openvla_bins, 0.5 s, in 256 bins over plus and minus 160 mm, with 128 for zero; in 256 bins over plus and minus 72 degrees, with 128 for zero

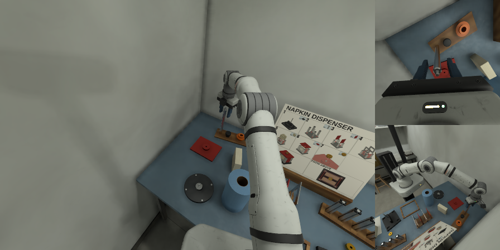R 218 -71 972, 1 71 71, 61 56 -56, 48. Base. Camera 829, 0 -70 -71

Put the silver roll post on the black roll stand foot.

128 130 130 128 128 128 21 128 128 128
